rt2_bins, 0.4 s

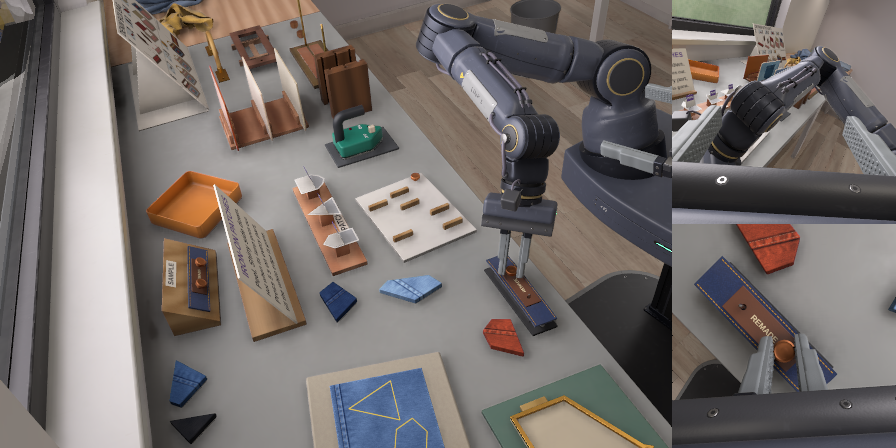R 474 -21 47, 32 25 -91, 61 -79 0, 18. L 345 54 319, 22 -97 -7, -94 -24 24, 110. Camera 1012 494 826, -31 -68 -66, -85 51 -13

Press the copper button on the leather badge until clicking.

0 128 128 126 128 128 128 178 128 128 128 128 128 128 0
